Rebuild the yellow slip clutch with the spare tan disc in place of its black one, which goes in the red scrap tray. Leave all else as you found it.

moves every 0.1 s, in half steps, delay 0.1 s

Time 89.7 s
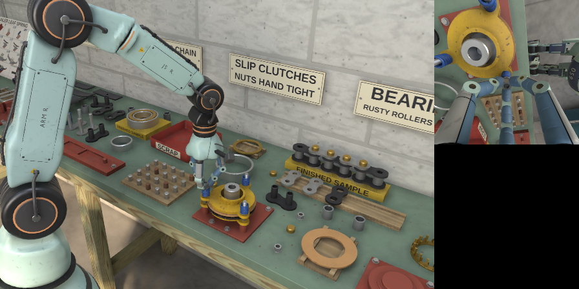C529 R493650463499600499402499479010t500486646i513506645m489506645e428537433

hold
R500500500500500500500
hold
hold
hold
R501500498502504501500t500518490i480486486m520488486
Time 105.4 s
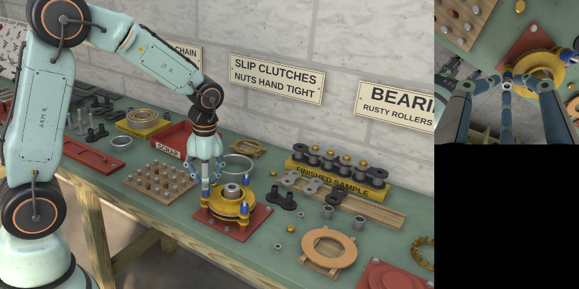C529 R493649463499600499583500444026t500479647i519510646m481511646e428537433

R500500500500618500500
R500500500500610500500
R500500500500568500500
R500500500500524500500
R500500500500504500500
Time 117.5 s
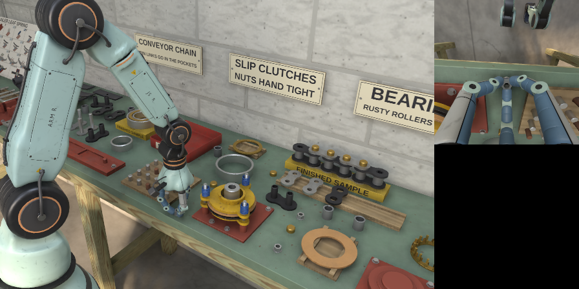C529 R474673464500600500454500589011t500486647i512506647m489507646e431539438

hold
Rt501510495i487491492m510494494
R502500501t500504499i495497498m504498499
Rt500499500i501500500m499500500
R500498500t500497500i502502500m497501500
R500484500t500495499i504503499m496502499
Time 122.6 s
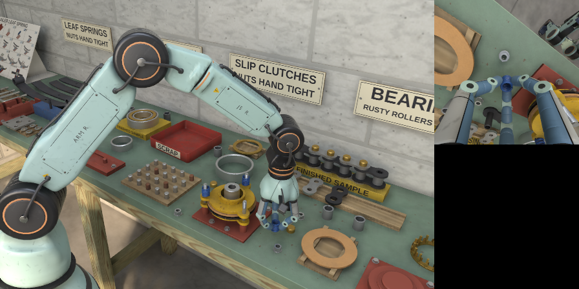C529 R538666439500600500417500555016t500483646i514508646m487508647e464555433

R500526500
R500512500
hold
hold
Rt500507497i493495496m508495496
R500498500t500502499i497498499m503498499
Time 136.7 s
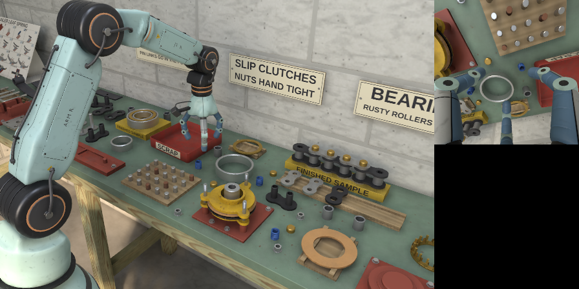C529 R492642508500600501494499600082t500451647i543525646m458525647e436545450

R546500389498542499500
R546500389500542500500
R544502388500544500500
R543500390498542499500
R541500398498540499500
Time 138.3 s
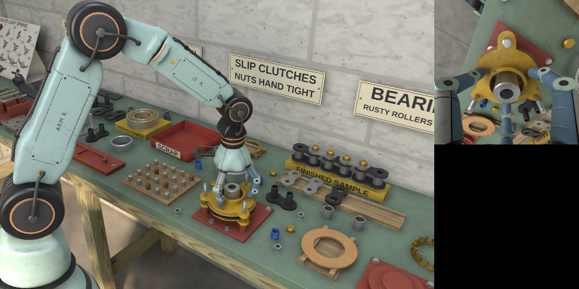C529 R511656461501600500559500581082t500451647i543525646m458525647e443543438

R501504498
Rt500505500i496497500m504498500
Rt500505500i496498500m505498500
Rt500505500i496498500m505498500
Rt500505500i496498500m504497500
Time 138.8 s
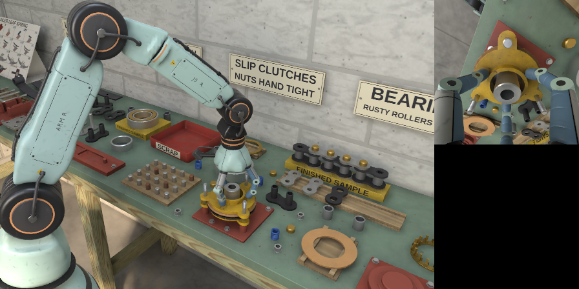C529 R511657461500600500559500581070t500458647i538522646m463522647e443543438

Rt500507499i492495499m508495498
Rt500520494i475486492m525485491
Rt500532487i461478481m539478480
Rt500535485i458476477m542476476
Rm542477477
Ri458476478
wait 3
R501496503
R501486503
R500472500
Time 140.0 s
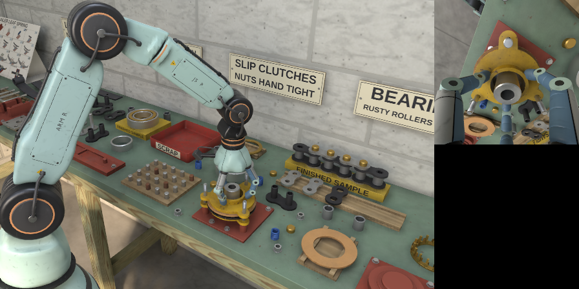C529 R511657461500600500559500581064t500461646i537520646m465520646e443543438

R500452500
R499440502
R499436504500500500500
R497434510500498500500
R488452530500496500500
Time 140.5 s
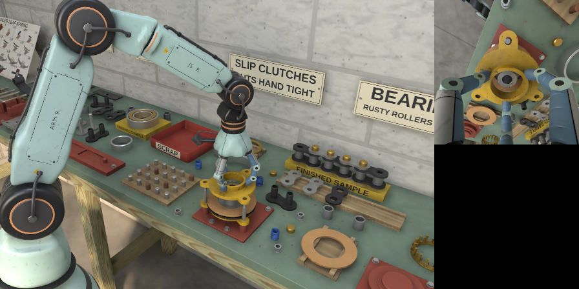C529 R511642462500600500558500581064t500462646i537521646m465520646e437540435

R480476550500492500500
R471490577500490500500
R465494598502490501500
R458496613502488501500i457476477m542478477
R457496614500486500500
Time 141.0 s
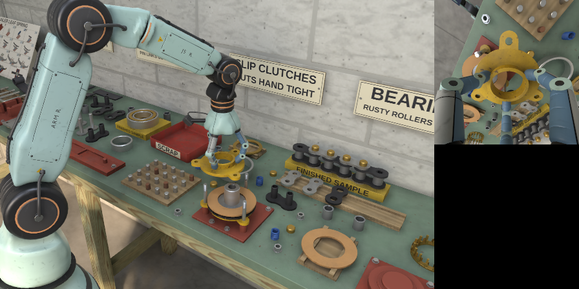C529 R503640481500600500552500586064t500462646i537521646m465520646e435540438

R455496614500486500500
R455496616502488501500
R454494620502488501500
R456494618502486501500
R456496618502486501500
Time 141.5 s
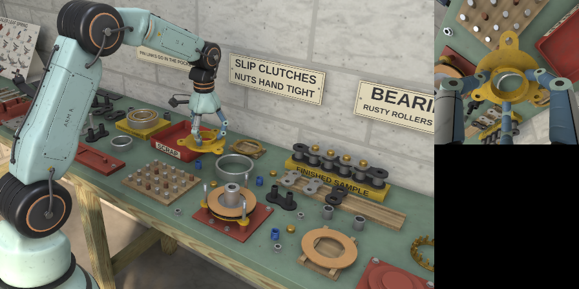C529 R490640516501600499539501592064t500462646i536521646m465520646e437547453

R457496616502488501500t500532487m543479477
R457494616502488501500
R457494614502486501500
R458496613502486501500
R461500603502488501500
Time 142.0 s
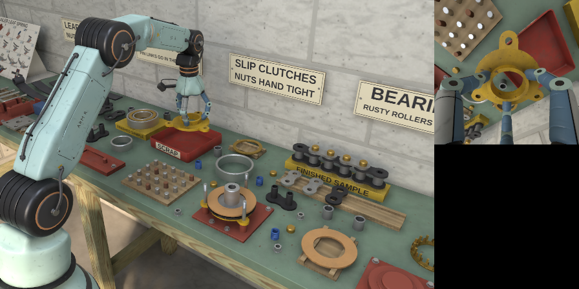C529 R477640548500600499527501596064t500462646i537521646m466521646e438561472

R467512584502488501500
R476530562503490499500
R489560534503490499500
R498580514502490501500
R501590503502492501500
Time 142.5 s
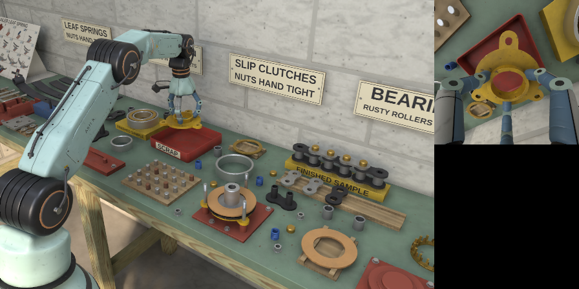C529 R472651563500600499518501598064t500462646i537521646m466521646e437573483

R503582499
R501562498502498501500
R501542498
R501524498
R499512497
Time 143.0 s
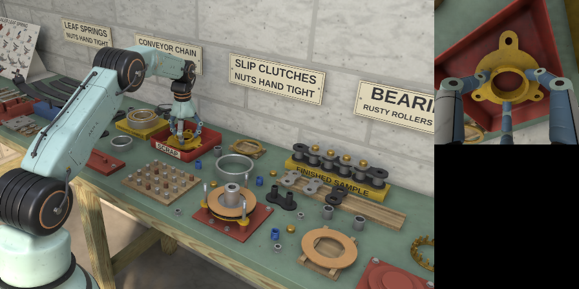C529 R472670563500600500515500599064t500462646i537521646m466521646e439579486

hold
Ri457478477m543479477
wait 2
R500502500t500517495i476487492m524489492
Rt500499500i500499500m501500500
Rt500498500i502501500m498501500
Rt500496500i503502500m497502500
Rt500491500i506504500m493504500
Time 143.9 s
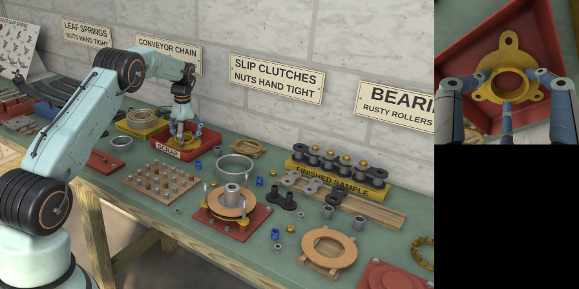C529 R472671563500600500515500599069t500460646i539522646m464522646e439580487

R500498500t500491500i506504500m492504500
R500482500t500494501i506504501m493503501
R500462500i501501501m497501501
R500436500500502500500i498499500m500499500
R501414498500504500500
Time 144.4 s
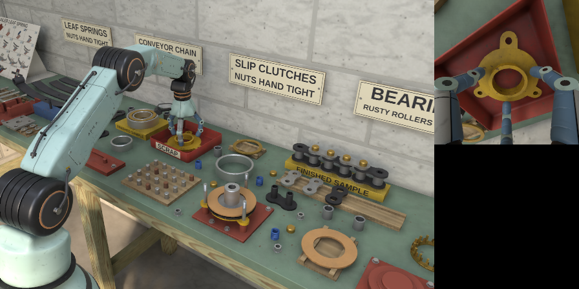C529 R472667563500600500515500599086t500450647i546527647m456526647e439578486

R504402489500508500500m501499500
R508404473500512500500
R523432442498514499500
R535466410498514499500
R541488391500514500500
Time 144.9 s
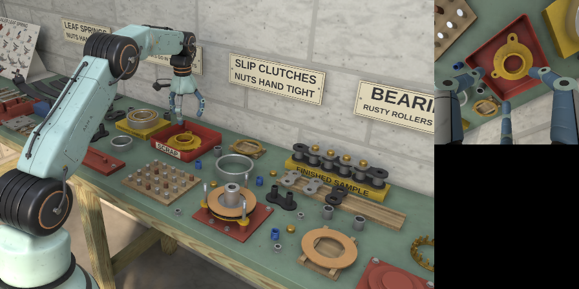C529 R475643553501600500525500597084t500450647i543525646m457525647e438563474

R541496385500514500500
R545498380497514501500
R544500382497512501500
R543502384498512499500
R543500384498514499500
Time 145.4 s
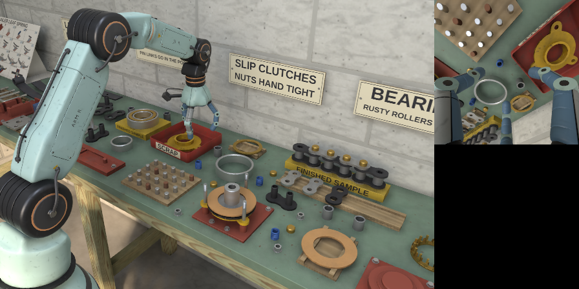C529 R486642525500600500536500593084t500450647i543525646m457525647e438550458

R543498384498514499500
R546500380498514499500
R546500380500514500500
R544500382498512499500
R543500384498512499500
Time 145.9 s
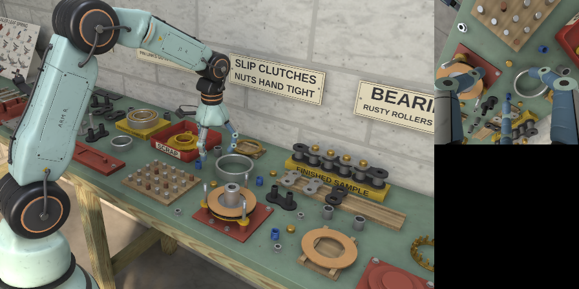C529 R500642489500600501549499587084t500450647i543525646m457525647e436541441

R542500387498514499500
R538502399498512499500
R532506420498510499500
R519516454
R509526480498504499500
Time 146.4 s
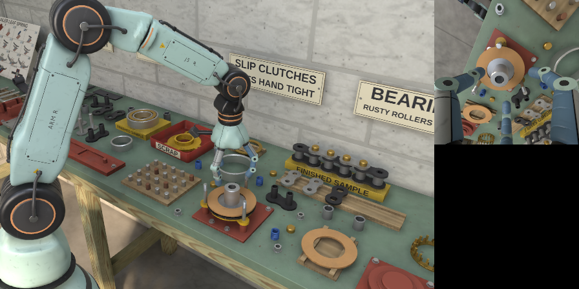C529 R510643463500600501558499582084t500450647i543525646m457525647e437540435

R503518497
R502506501
hold
hold
R499510502t500512500i490494500m510494500
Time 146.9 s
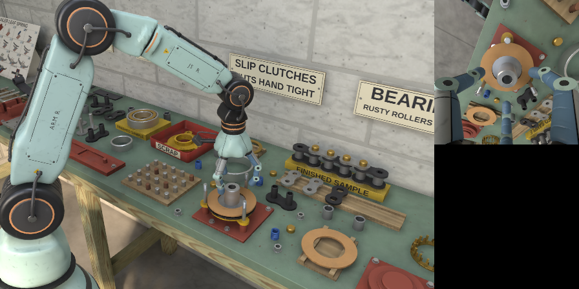C529 R511646461501600500559500581084t500450647i543525646m457525647e438541436

R499520502
R500526500t500512499i490494500m511494499
R500530500t500505499i494496499
R499532502t500516496i481489494m519489494
R499530502t500504499i495497499m505497499
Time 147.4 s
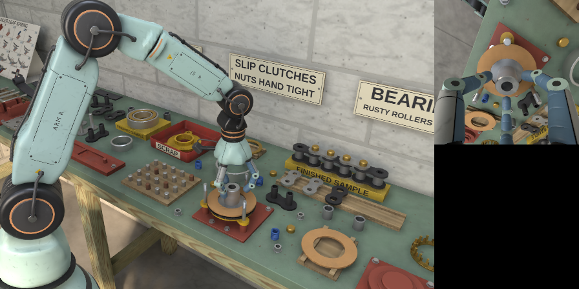C529 R511653461501600500559500581048t500468645i528516645m472516645e442542437

R500522500t500512497i485492496m515491495
R500516500t500493502i508504503m492505503
R498508499t500492502i509505503m491506503
Rt500491502i510506503m489506503
Rt500497501i503502501m497502501
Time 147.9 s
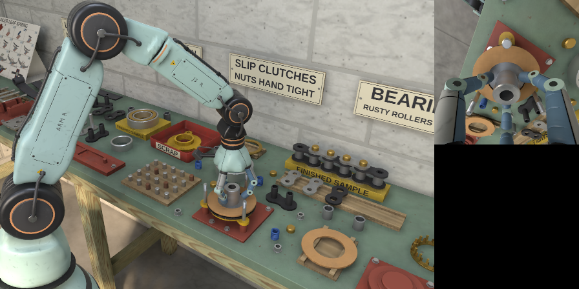C529 R511657461501600500559500581056t500464646i531518647m469518647e443543438

hold
Rt500505500i495497500m505497500
Rt500506499i495497499m506497499
Rt500506499i495497499m505497499
Rt500505500i495497500m505497500
Rt500504500m504497500
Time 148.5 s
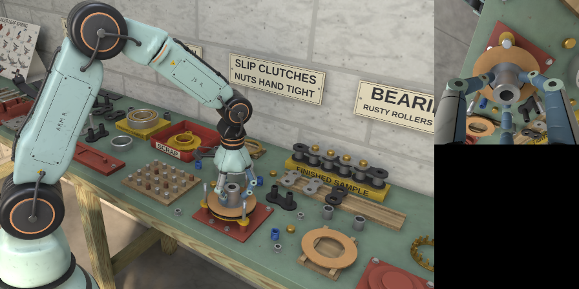C529 R511657461501600500559500581046t500469646i527516647m473516647e443543438

Rt500504500i496498500m504497500
Rt500499500i495497500m501500500
Rt500505498i492495497m508496497
Rt500518493i478487489m523487489
Rt500525488i470483481m531482481
Rt500523489
Rm529482482
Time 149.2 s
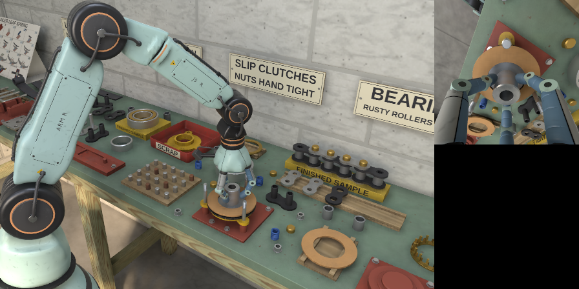C529 R511657461501600500559500581035t500474646i522512646m478514646e443543438

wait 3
R500488500
R500474500
R500454500t500524489i470484481m530480480
R500440500t500527486i467482477m533479476
R500428500t500530484i464480473m537477472
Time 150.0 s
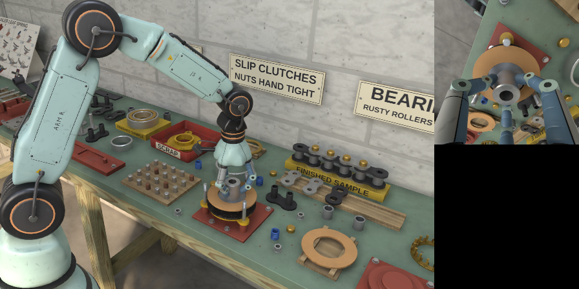C529 R511651461501600500559500581035t500474646i521513646m477513646e441542437

R499430502t500531482i463478471m539477470
R494444513500496500500
R488462530500494500500i465477472m540479470
R477478558500492500500
R468490580500490500500
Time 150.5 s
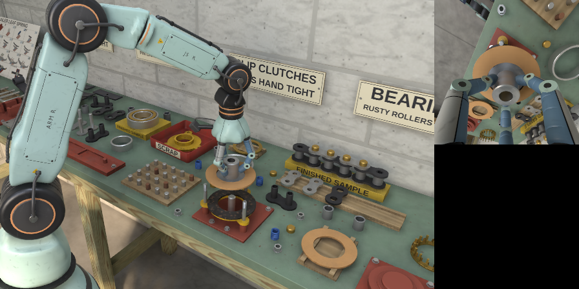C529 R509638466501600500557500582034t500475645i520514646m476512646e435539435

R462496599500488500500
R458496611500488500500
R457496616502488501500
R457494616502486501500
R457494616502486501500
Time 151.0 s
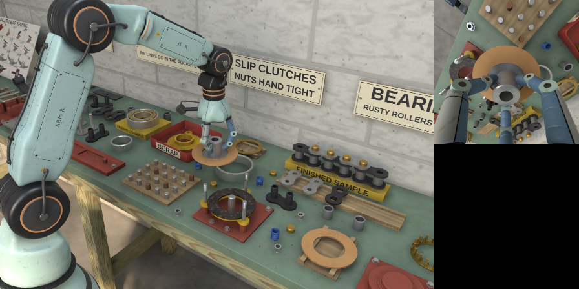C529 R498638495501600500547500588034t500475645i520514646m476512646e435541442

R457494616502488501500i466476472m540480470
R454494618502488501500
R454494618502486501500
R457494616502486501500
R457496614502486501500
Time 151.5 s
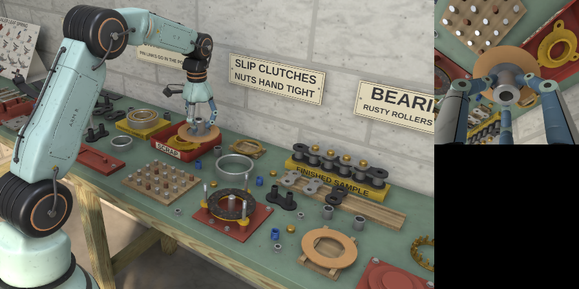C529 R485637527500600499535501594034t500475645i521513646m477512646e437549457

R457496614502488501500
R458496613502488501500
R462500599502488501500
R467508584502488501500
R478532556503490499500
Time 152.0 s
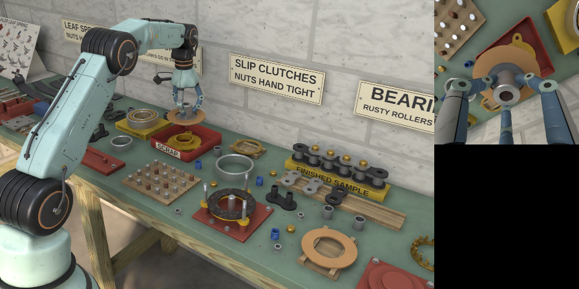C529 R473639559500600499523501597034t500475645i521513646m477512646e437569480

R490556532501490498500
R498574514500490500500
R499580504502492501500
R501568498
R501544498t499530483i466475472m540480470
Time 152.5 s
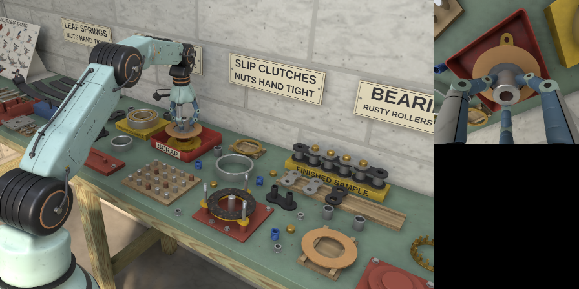C529 R471658563500600499516501599034t500475645i521513646m477512646e438576485

R501524498
R501512498
hold
R501498498500498500500
hold
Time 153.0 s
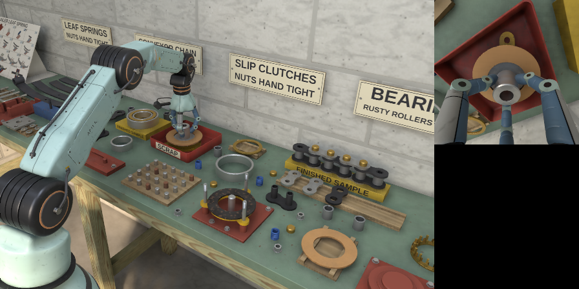C529 R472663563500600500515500599034t500475645i522512646m478513646e438577486

hold
R500502500t500524488i472481481m531483480
Rt500508497i489493495m512494495
Rt500499500i501500500m499500500
Rt500497500i502501500m498501500
Rt500496500i504502500m496502500
R498498499t500482501i516509500m485509500
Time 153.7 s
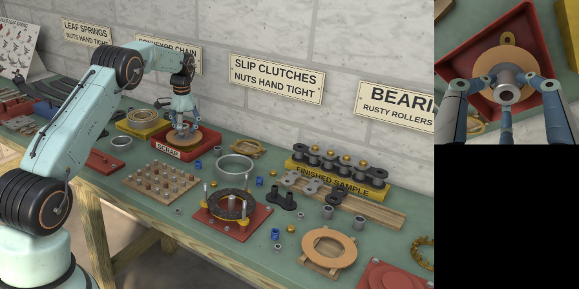C529 R472663563500600500515500599040t500472646i524514646m475514646e438578486

R498484499t500471501i526515500m474515500
R500464500t500465501i531518500m469518500
R500442500500502500500t500464500i532518500m468519500
R501426496500506500500t500478500i523514499m477514499
R507428479500508500500
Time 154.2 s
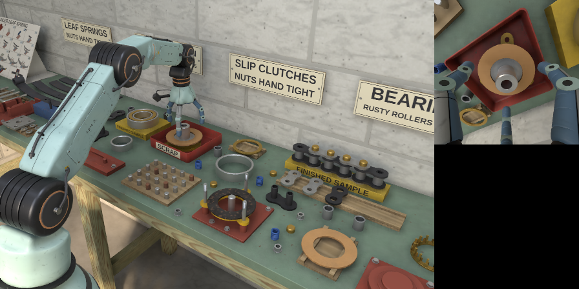C529 R472654563500600500516500599131t500426648i563536648m436537648e438575484

R515440459500510500500t500494499
R526462433500512500500
R532480412500512500500t500498499
R539492397497512501500
R541498391497512501500t500501500
